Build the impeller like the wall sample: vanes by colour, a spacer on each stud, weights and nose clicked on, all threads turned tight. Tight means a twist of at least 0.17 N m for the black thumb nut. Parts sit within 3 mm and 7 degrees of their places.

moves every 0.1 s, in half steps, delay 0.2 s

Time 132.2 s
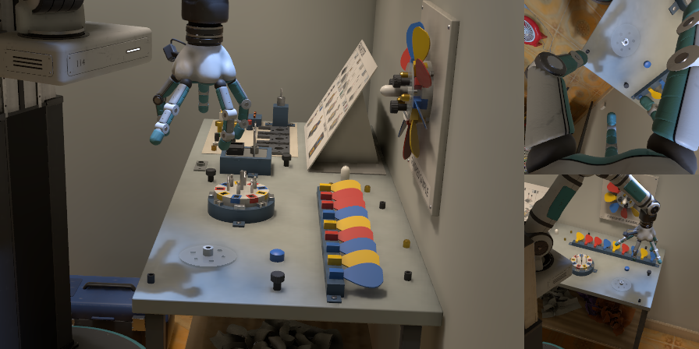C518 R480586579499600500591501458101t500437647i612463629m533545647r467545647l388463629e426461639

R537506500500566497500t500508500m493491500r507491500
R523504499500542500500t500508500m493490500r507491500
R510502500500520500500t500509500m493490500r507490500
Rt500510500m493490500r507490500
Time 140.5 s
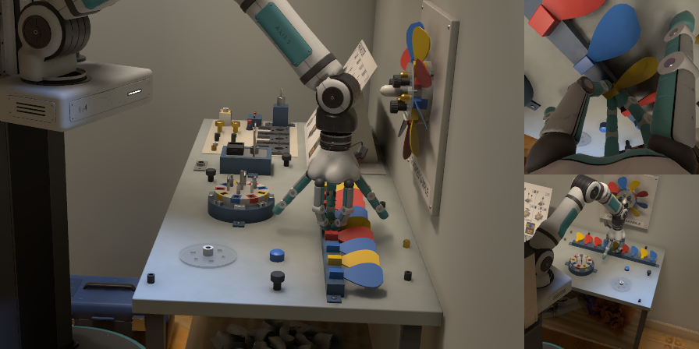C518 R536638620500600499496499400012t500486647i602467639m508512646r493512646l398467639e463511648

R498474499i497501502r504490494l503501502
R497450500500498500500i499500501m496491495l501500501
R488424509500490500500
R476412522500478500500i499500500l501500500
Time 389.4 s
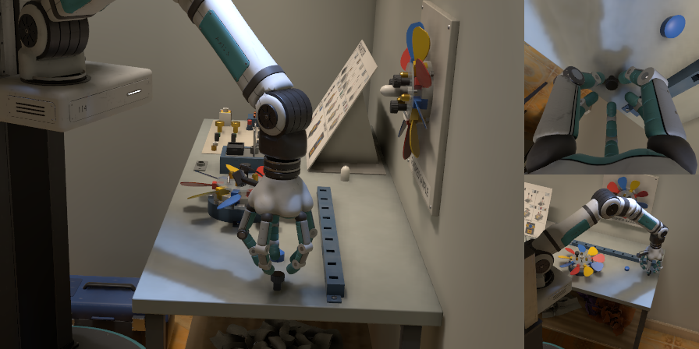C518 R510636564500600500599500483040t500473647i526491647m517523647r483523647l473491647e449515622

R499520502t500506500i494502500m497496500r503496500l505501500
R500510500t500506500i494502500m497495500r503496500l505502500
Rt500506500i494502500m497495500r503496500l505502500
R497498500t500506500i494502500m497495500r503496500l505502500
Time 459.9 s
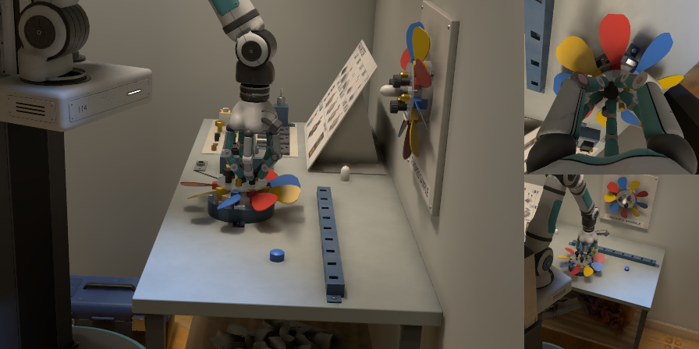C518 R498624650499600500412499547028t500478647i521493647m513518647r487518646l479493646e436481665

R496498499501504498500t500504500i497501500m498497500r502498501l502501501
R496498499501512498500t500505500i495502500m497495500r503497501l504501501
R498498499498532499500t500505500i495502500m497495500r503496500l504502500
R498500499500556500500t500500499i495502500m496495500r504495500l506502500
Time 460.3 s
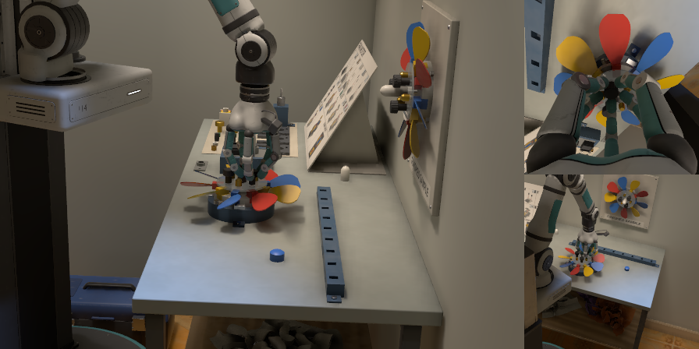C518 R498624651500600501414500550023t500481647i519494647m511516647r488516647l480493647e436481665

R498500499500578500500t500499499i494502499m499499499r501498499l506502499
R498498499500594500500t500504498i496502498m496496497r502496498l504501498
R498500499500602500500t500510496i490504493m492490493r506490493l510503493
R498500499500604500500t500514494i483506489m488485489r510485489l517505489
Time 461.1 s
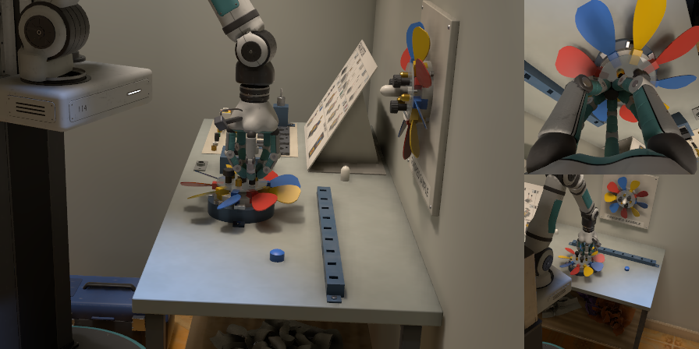C518 R498624651500600500527500596017t500484646i515495646m510513647r491514647l483496646e436481665

R498498499498602499500
R498498499498602499500
R498498499500602500500
R500498497500604500500
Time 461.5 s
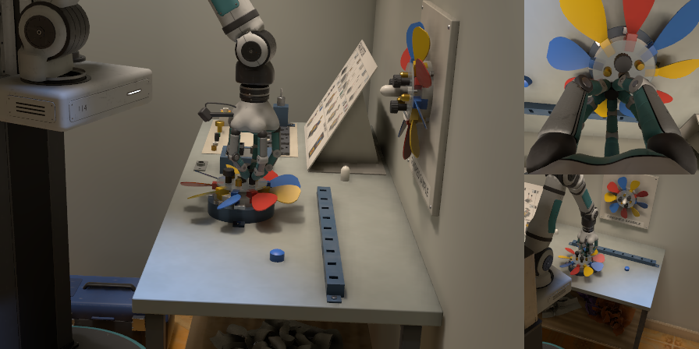C518 R498624651500600499586500551017t500484646i515494646m510513647r491515647l483496646e436481665

R498498496500604500500
R497498498501604498500
R497498498501604498500
R497498498500606500500
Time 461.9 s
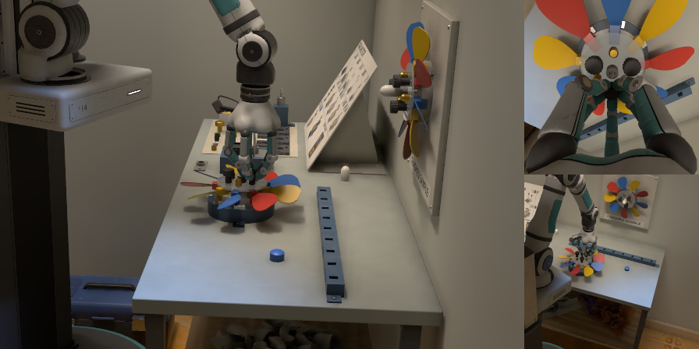C518 R498624651500600500597500476017t500484646i515495646m510513647r491514647l483496646e436481665

R497498498500608500500
R497498498500608500500i483507490m486485488r510483489l517504490
R497498498500608500500
R497498498500608500500
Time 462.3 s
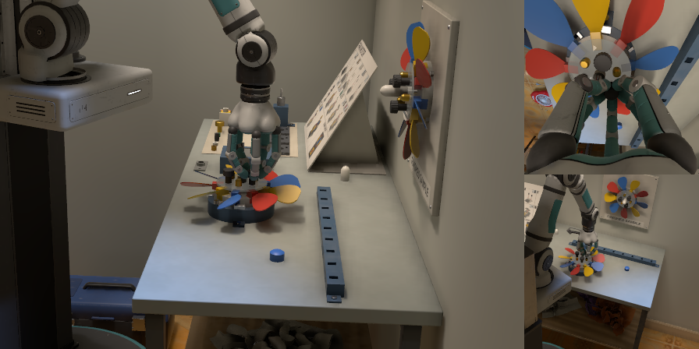C518 R498624650500600500550500414017t500484646i515495646m510513647r491514647l483495646e436481665

R496498499500608500500
R496498499500606500500
R496498499500606500500
R496498499500608500500t500514492i484507490l516504491
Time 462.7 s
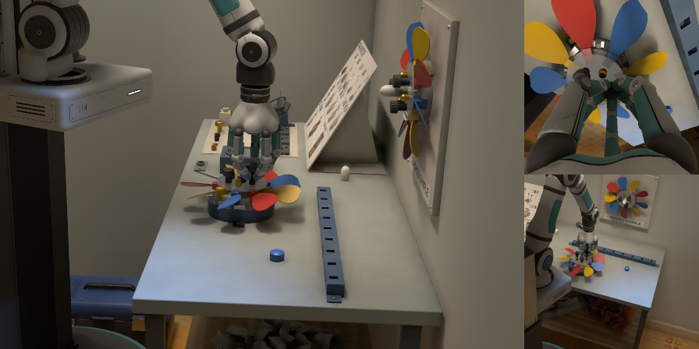C518 R498624650500600500473500404017t500484646i515495646m510513647r491514647l483495646e436481665

R496498499500608500500
R496498499500608500500
R496498499500606500500
R496498499500592500500
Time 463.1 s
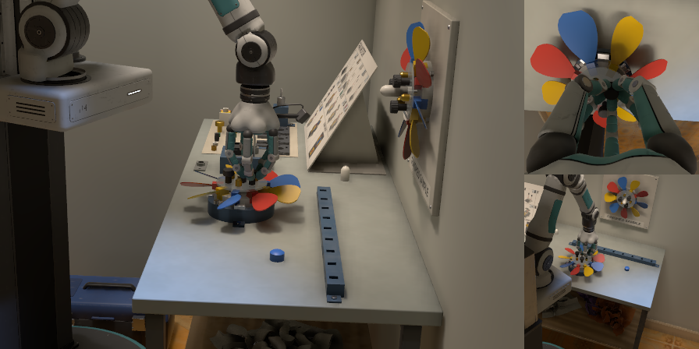C518 R498624650500600501412500453017t500484646i515495646m510513647r491514647l483495646e436481665

R496498499499572502500
R496498499499542502500
hold
hold
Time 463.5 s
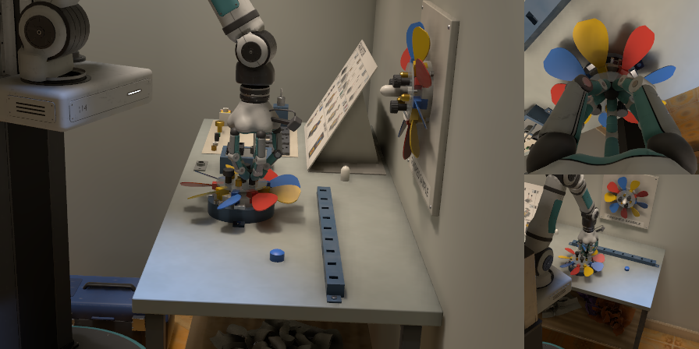C518 R498624650500600500400500504017t500484646i515495646m510513647r491514647l483495646e436481665

hold
R497498500500496500500t500508496i492504495m493492494r505491495l509502495
R497498500500488500500t500499500i499500500m500499500r501500500l501500500
R496496499500468500500i501500500m500501500r500501500l499500500
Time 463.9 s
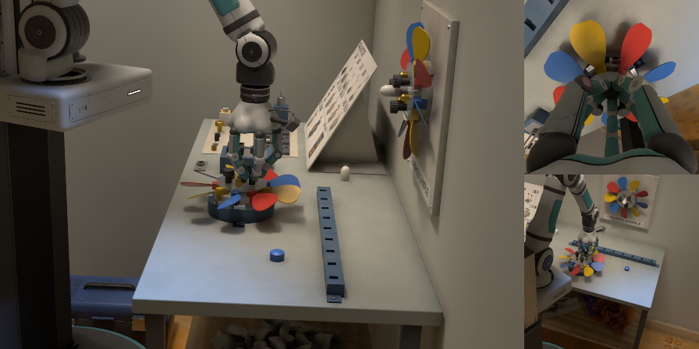C518 R498624650500600500400500503018t500483646i516495647m510513647r491514647l483495647e436481665

R496492499501444498500r500501500
R497490500501420498500t500500499i500500499m500501499r500501499l499500499
R498488499500402500500t500500499i500500499m501501499
R498492499500394500500t500497499i503498499m503503499r498503499l497499499
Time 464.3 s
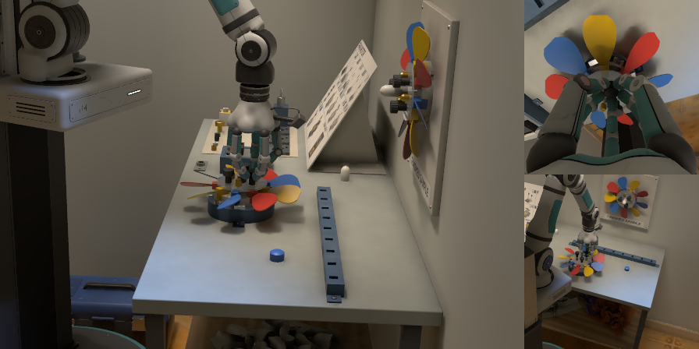C518 R498623650500600500410500457021t500481647i518494647m511515647r490516647l481495647e435481665

R498496499500392500500m502502500r498503500l497499500
R498498499500392500500t500498500m502502500
R498498499500392500500i502500500m501502500r498501500
R497498500500392500500
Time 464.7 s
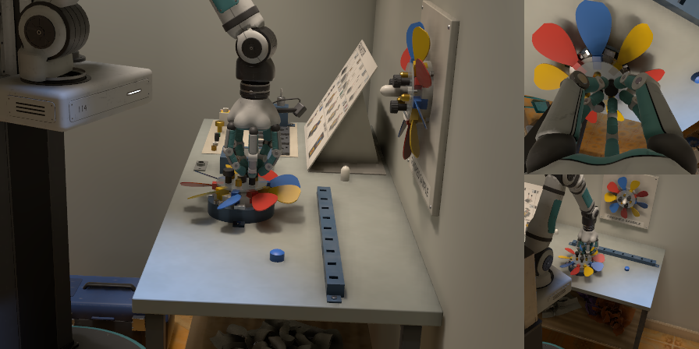C518 R498622650499600500469500405027t500478646i520493646m513517646r489518646l479494646e435481665

R497498500501394498500r499500500l500499500
R498498499501394498500
R498498499500392500500
R498498499500392500500
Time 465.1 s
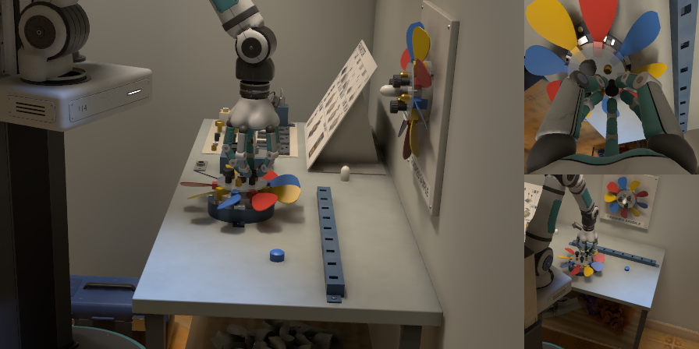C518 R498622650500600500538500407029t500478646i521493646m513518646r487518646l479493646e435481665

R497498500500392500500
R497498500500394500500
R498498499500394500500
R498498499500396500500
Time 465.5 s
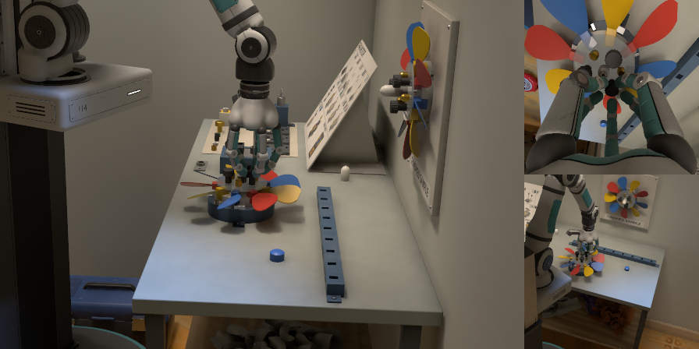C518 R498622650500600500593500463029t500478646i521493646m514518646r487518646l479493646e435481665

R498498499500398500500
R497498500500398500500
R497498500500398500500
R497498500500398500500
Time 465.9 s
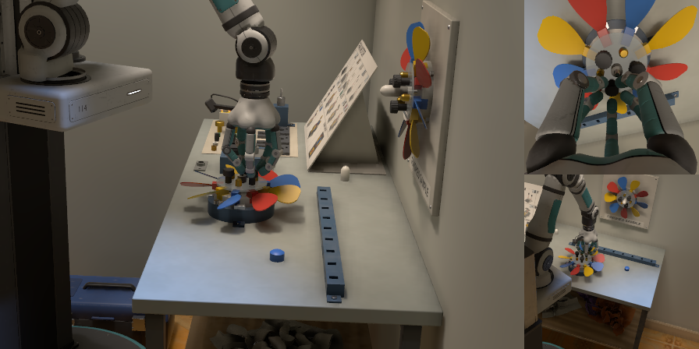C518 R498622650500600500592500538029t500478646i521493646m514518646r487518646l479493646e435481665

R498498499500396500500
R498500499500396500500
R497500498500398500500
R496498499500398500500
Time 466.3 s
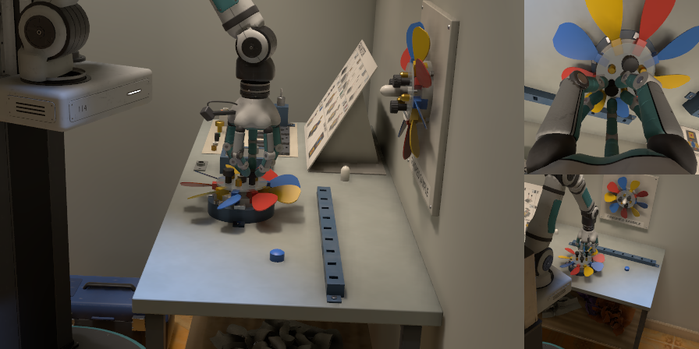C518 R498622650500600500539500592029t500478646i521493646m514518646r487518646l479493646e435481665

R497498500500398500500
R498498499501398498500
R498500499501398498500
R497504498500400500500
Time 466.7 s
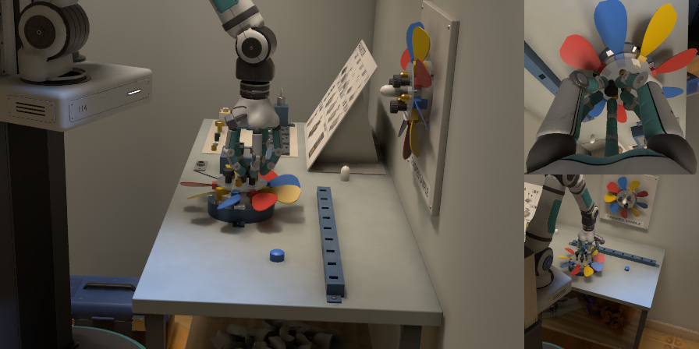C518 R498622650500600500456500590029t500478646i521493646m514518646r487518646l479493646e435481665

R497506500500410500500
R498506499500428500500
R498504499500458500500
hold
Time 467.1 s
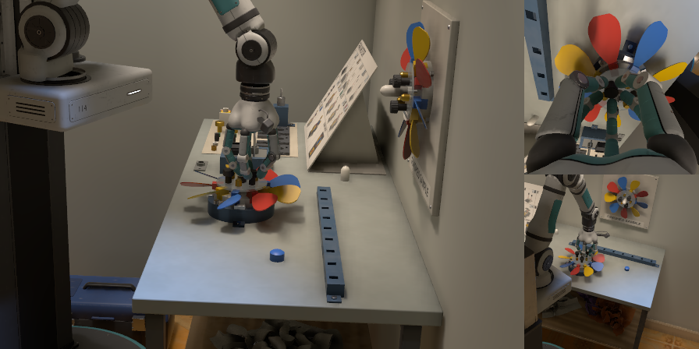C518 R498624650499600500415499553029t500478646i521493646m514518646r487518646l479493646e436481665

R497498500501498498500
hold
hold
R497498498498504499500t500501500i499500500m499499500r500499500l501500500
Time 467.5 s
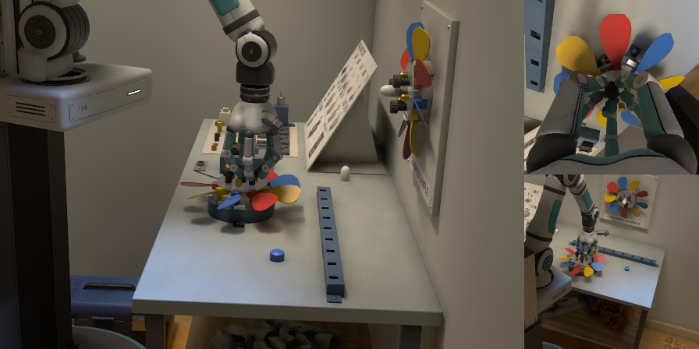C518 R498624651500600501412500547029t500478646i521493646m514518646r487518646l479493646e436481665

R497498498498512499500t500504500i496501500m497497500r502497500l504501500
R498498499500532500500
R498500499500556500500t500504500i496501500m497496500r502497500l504502500
R498500499500580500500t500504500i496502500m497496500r502497500l504502500
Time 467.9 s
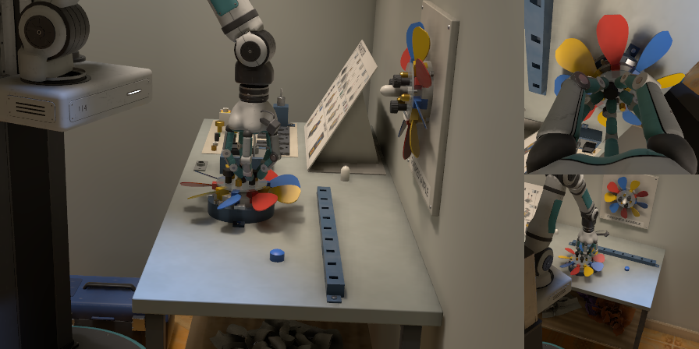C518 R498624650500600500418500557023t500481646i519494646m512516646r488516646l481494646e436481665

R497498500500594500500t500499500i496502500m497496500r499500500l499500500
R497498500500600500500t500501500i499500500m499499500r500499500l502500500
R498500499500602500500t500506497i493502496m495494496r505493496l509502496
R498500499500604500500t500511494i487505491m490490491r509487492l516504491
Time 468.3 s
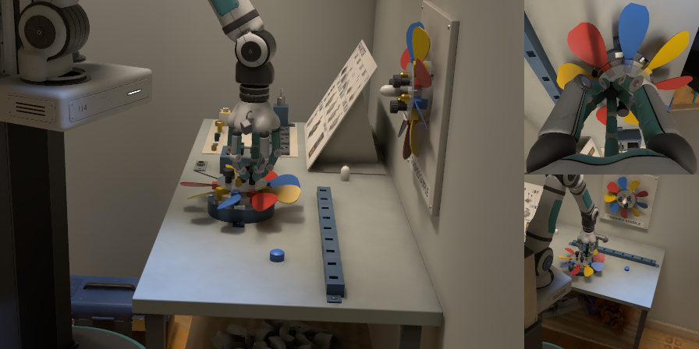C518 R498624650500600500470500595021t500481647i516494647m511513647r489516647l481495647e436481665

R500500500500604500500t500513493i483506489m486488489r511483489l520505488
R500498500500604497500i484506490m486490490l519504489
R498498499500602497500t500510495i487506492m486490491r508486491l516504491
R498498499500602500500t500511494i485506491m485489490r509484490l518504490
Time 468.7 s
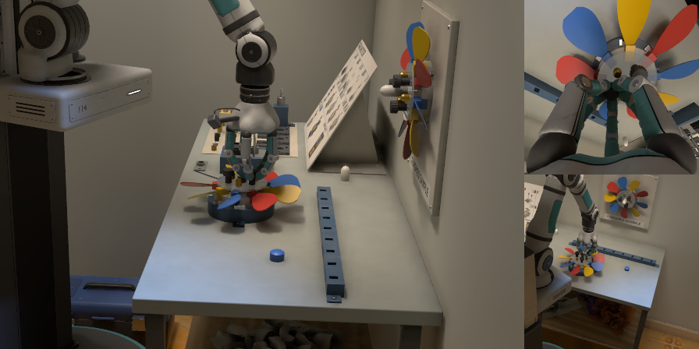C518 R498624650500600500545500589017t500484646i514494646m512510646r491515646l483496646e436481665

R500498497500604500500
R500498497500604500500
R500498497500602500500i486508491
R498498496500602500500
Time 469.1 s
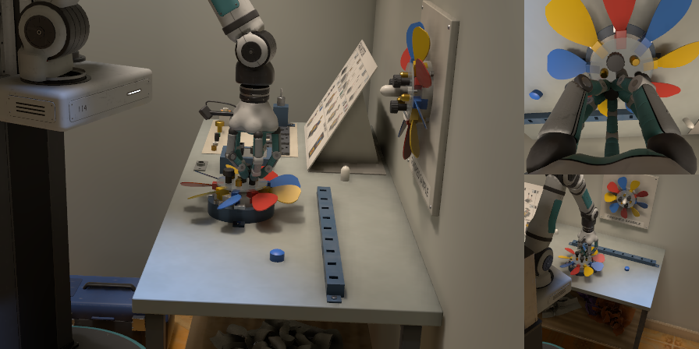C518 R498624651500600500594500533017t500484646i514494645m512511646r491515646l483496646e436482665

R498498496498604499500
R498498496498606499500m484489489r509484489
R498498496500606500500
R498498496501608498500
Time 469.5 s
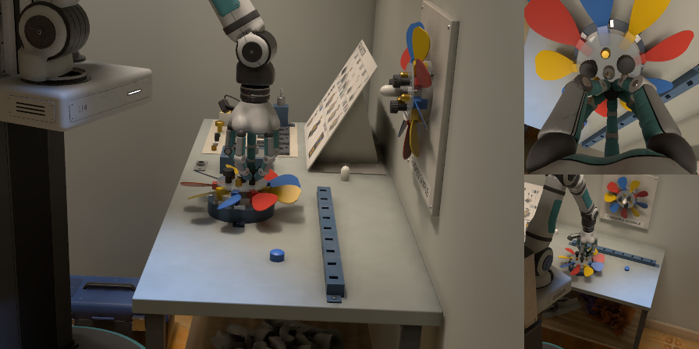C518 R498624651500600500591500458017t500484646i515495646m512511646r491515646l483496646e436482665

R497498498498608499500
R495498496500608500500
R495498496500608500500m483490490
R495498496500608500500
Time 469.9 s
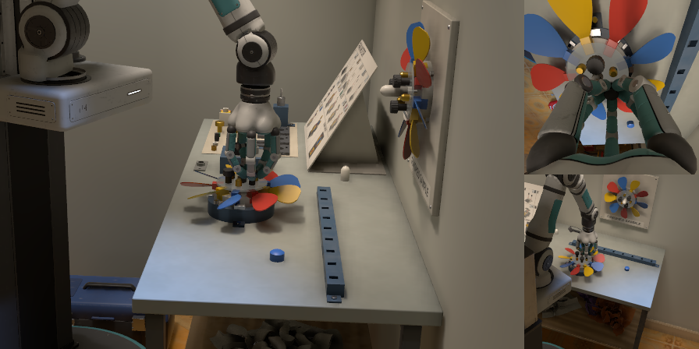C518 R498624651500600500532500405017t500484646i515495646m512511646r490515646l483495646e436482665

R495498496500606500500
R494498498500608500500
R494498498500608500500i486508491l519503489
R494500498500608500500m483491489r508483490l518500490
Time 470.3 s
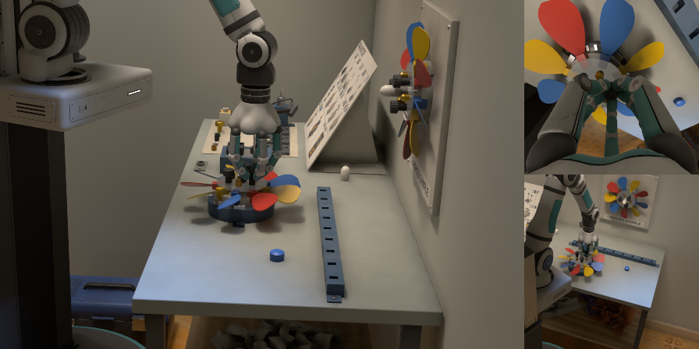C518 R498624650500600500455500411017t500484646i514494646m512510646r491515646l483498646e436482665

R494500498498608499500
R494498498499606502500r510485489l519504489
R494498501499592502500
R496498499500574500500i487507492r512485489l519506489
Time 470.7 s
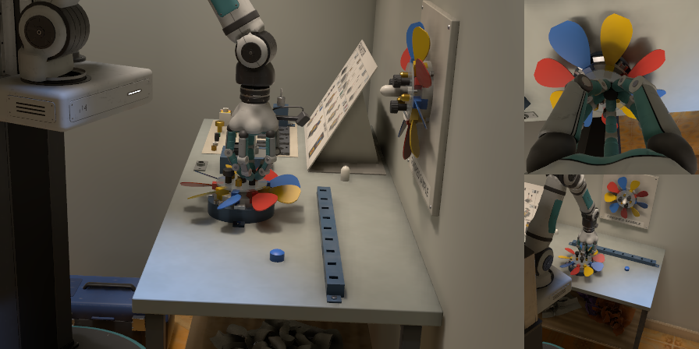C518 R498624650500600500404500471017t500484646i514496646m510511646r489514646l483494647e436482665

R496498499500542500500
R497498500500514500500
hold
Ri487506492r508483490
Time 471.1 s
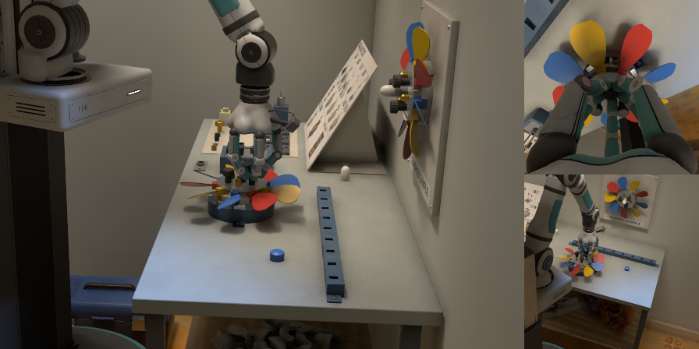C518 R498624650500600501400500505017t500484646i514496646m511511646r491515646l483495647e436482665

Rt500509495i490505494m490491492r506487492l515504491
R496500499498496499500t500503499i497502498m496497498r502496498l505502498
R496498499498490499500t500499500i501500500m500501500r500501500l499500500
R496496499500468500500r500501500
R497492500500444500500m500501500r500501500
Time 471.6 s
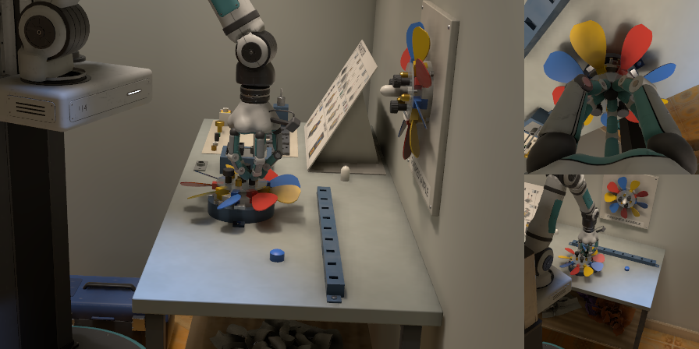C518 R498624650500600500400500499020t500482647i516495646m512512647r490516646l481494647e436481665

R497490500500420500500t500500499i500500499r500501499l499500499
R497488500500402500500t500498499i502499499m502502499r498503499l498499499
R498490499500396500500t500497499i502499499l497499500
R498494499501394498500r499501501
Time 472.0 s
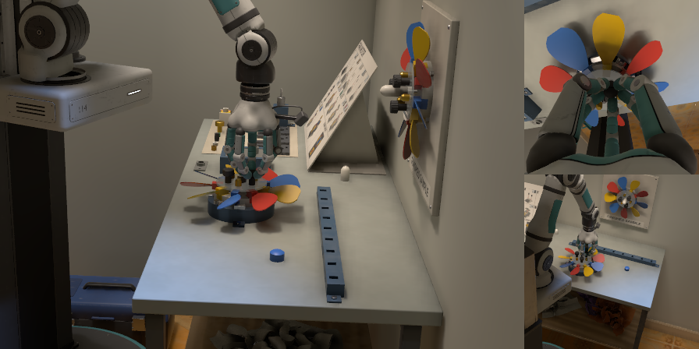C518 R498622650499600500420499440024t500480646i518495646m513514646r489518645l480494646e435481665

R498498499501394498500i502499501m501503501
R497498498500394500500t500500501i502499501m500503501r499499501l500499500
R498498499500394500500t500500501i502499501l501500500
R498498499500394500500
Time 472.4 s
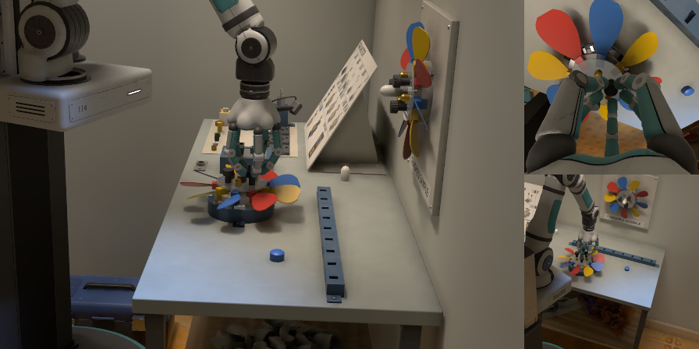C518 R498622650500600500477500403027t500478646i520494646m514516646r488518647l478493647e435481665

R497498500500394500500
R497498500500394500500
R498498499500394500500
R498500499500394500500
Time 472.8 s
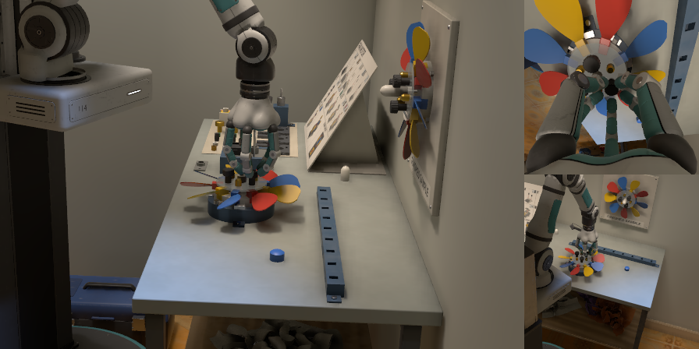C518 R498622650500600500553500415028t500478646i521493646m513517646r487518647l479493647e435481665

R498500499500394500500
R497498500500394500500
R497498500500394500500t500499500
R498498499500394500500
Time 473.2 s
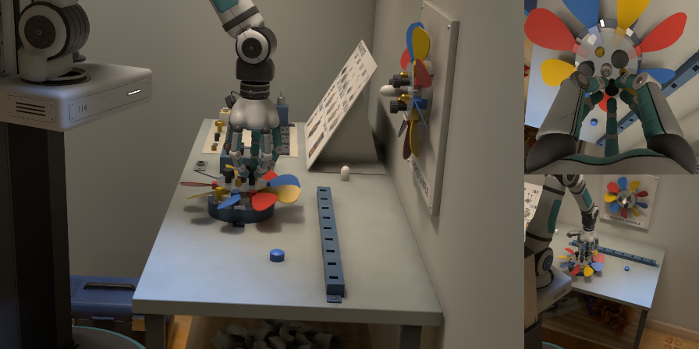C518 R498622650500600500598500479028t500478646i521493646m513517646r487518647l479493647e435481665

R498498499500394500500
R498498499500396500500
R497498500500396500500
R497500500500394500500
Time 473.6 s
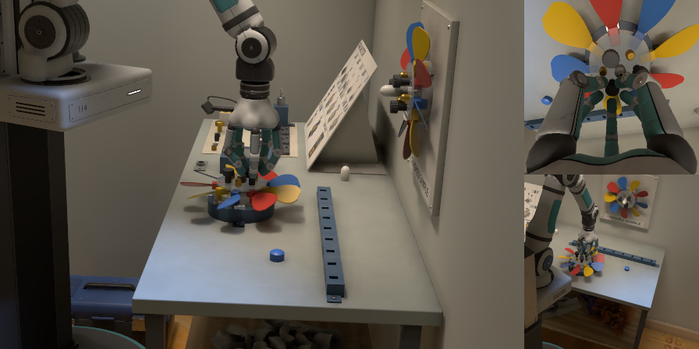C518 R498622650500600500584500554028t500477647i521493646m513517646r487518647l479493647e435481665

R496500499500396500500
R497504498500408500500
R498506499500428500500
R498504499500458500500
